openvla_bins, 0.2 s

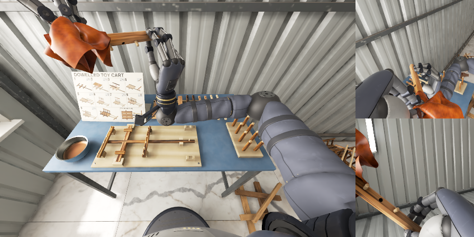R -65 -195 286, -41 -90 -15, 60 -14 -79, 12, tips 16 33 124, 24 59 125, 6 59 125, -10 43 56, -22 42 51. L -173 -150 186, 45 71 54, -55 70 -45, 0, tips 15 -38 125, 23 -50 126, 4 -49 126, -12 -46 122, -28 -87 110. Base. Camera 579, 0 -69 -72

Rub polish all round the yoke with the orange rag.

132 124 118 141 117 134 1 128 128 128 128 128 128 128 128 128 128 128 128 128 128 128 140 124 121 124 127 118 0 128 123 126 128 130 127 129 130 127 128 128 128 128 128 128 128 128 128
